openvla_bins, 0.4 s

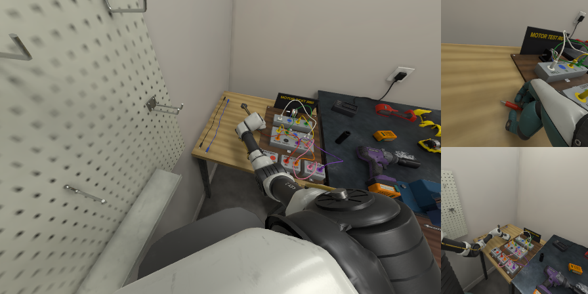R 198 -127 923, -22 28 93, 83 -45 33, 10, tips 18 29 106, 18 65 108, 6 44 75, -10 40 67, -22 39 59. Base. Head -22 53. Camera 666, 0 -59 -81

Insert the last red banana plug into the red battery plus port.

128 128 129 128 128 128 3 128 132 128 129 121 128 128 128 128 128 128 128 128 128 128 128 128 128 128 128
